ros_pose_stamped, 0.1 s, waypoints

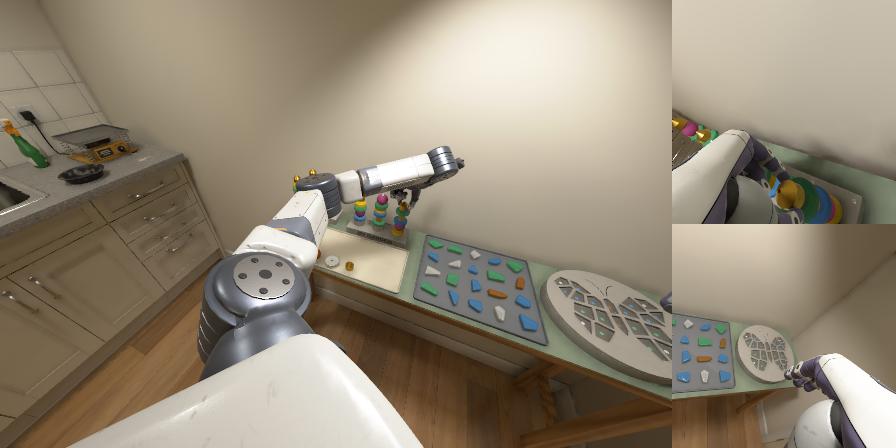R 477 31 424, 0 0 -100, 100 0 0, 96, tips 15 -12 123, 21 106 124, 4 106 125, -13 107 122, -28 104 102. L 591 534 164, 1 -1 -100, -2 -100 0, 16, tips 14 -25 124, 16 -66 125, 7 -45 69, -10 -42 62, -22 -40 56. Base. Head 63 40. Camera 89 76 609, 35 68 -64, 89 -46 0
right_pose: {position: {x: 0.4771, y: 0.0308, z: 0.4237}, orientation: {x: -0.707, y: -0.707, z: 0.000, w: 0.000}}
right_gripper: {position: 0.0960}
right_thumb: {thumb_x: 0.0149, thumb_y: -0.0120, thumb_z: 0.1231}
right_index: {index_x: 0.0211, index_y: 0.1056, index_z: 0.1242}
right_middle: {middle_x: 0.0039, middle_y: 0.1063, middle_z: 0.1253}
right_ring: {ring_x: -0.0125, ring_y: 0.1067, ring_z: 0.1216}
right_little: {little_x: -0.0281, little_y: 0.1044, little_z: 0.1022}
left_pose: {position: {x: 0.5906, y: 0.5342, z: 0.1638}, orientation: {x: 1.000, y: -0.009, z: 0.003, w: 0.003}}
left_gripper: {position: 0.0159}
left_thumb: {thumb_x: 0.0144, thumb_y: -0.0248, thumb_z: 0.1241}
left_index: {index_x: 0.0156, index_y: -0.0663, index_z: 0.1254}
left_middle: {middle_x: 0.0069, middle_y: -0.0451, middle_z: 0.0689}
left_ring: {ring_x: -0.0097, ring_y: -0.0422, ring_z: 0.0620}
left_little: {little_x: -0.0217, little_y: -0.0402, little_z: 0.0565}
base: {forward: 0.0000, left: 0.0000, turn_left: 0.000}
head: {pan: 1.094, tilt: 0.694}

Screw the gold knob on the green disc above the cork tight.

right_pose: {position: {x: 0.4772, y: 0.0308, z: 0.4235}, orientation: {x: -0.707, y: -0.707, z: 0.000, w: 0.000}}
left_pose: {position: {x: 0.5907, y: 0.5341, z: 0.1639}, orientation: {x: 1.000, y: -0.009, z: 0.003, w: 0.003}}
left_gripper: {position: 0.0000}
left_thumb: {thumb_x: 0.0125, thumb_y: -0.0410, thumb_z: 0.1210}
left_index: {index_x: 0.0182, index_y: -0.0490, index_z: 0.1215}
left_middle: {middle_x: 0.0068, middle_y: -0.0451, middle_z: 0.0683}
left_ring: {ring_x: -0.0098, ring_y: -0.0421, ring_z: 0.0611}
left_little: {little_x: -0.0214, little_y: -0.0402, little_z: 0.0566}
base: {forward: -0.0001, left: -0.0002, turn_left: 0.000}
head: {pan: 1.079, tilt: 0.690}
